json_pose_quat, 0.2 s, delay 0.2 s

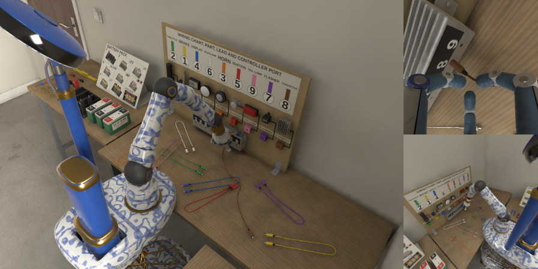R 591 -28 78, 42 2 -91, -91 -6 -42, 19, tips 0 -16 133, 16 8 131, -16 8 131. Base. Camera -415 -755 1236, 56 50 -66, 67 -74 1
{"arm": {"position": [0.591, -0.028, 0.078], "rotation": [0.152, -0.711, 0.670, -0.149], "gripper": 0.019, "thumb": [0.000, -0.016, 0.133], "index": [0.016, 0.008, 0.131], "middle": [-0.016, 0.008, 0.131]}, "base": [0.000, 0.000, 0.000]}

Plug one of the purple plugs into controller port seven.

{"arm": {"position": [0.553, -0.117, 0.084], "rotation": [0.187, -0.834, 0.506, -0.118], "gripper": 0.023, "thumb": [0.000, -0.019, 0.132], "index": [0.017, 0.010, 0.133], "middle": [-0.017, 0.010, 0.132]}}
